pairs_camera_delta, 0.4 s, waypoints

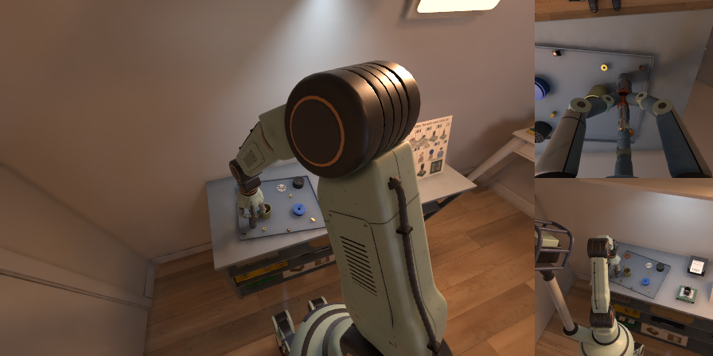R -61 137 695, 0 66 75, -96 -21 18, 11, tips 0 -14 146, 11 6 147, -12 7 146. Base. Camera 1515, 0 -67 -74

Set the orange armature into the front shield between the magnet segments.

position x=+0 y=-3 z=-4 grip=-11 thumb thumb_x=+0 thumb_y=+9 thumb_z=-4 index index_x=-13 index_y=-7 index_z=-7 middle middle_x=+12 middle_y=-6 middle_z=-7 | base forward=+0 left=+0 turn_left=+0.0
